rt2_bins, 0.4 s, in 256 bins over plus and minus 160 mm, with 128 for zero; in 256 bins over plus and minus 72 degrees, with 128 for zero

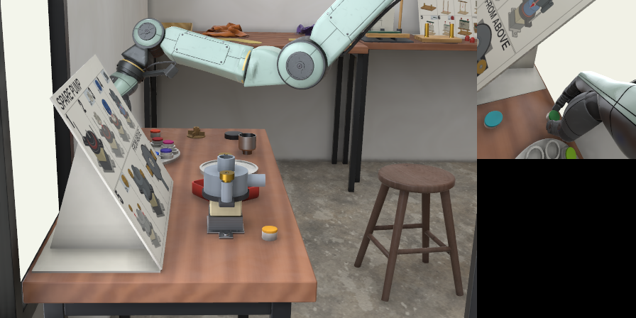R 745 -14 49, 1 0 -100, 72 69 1, 9, tips 20 36 148, 21 75 150, 8 52 79, -13 49 71. Base. Camera 331 1424 466, 9 -96 -28, -100 -10 2

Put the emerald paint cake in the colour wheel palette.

0 121 92 128 128 128 146 255 128 128 128 128 128 128 128 130 125 128 130 125 128 128 128
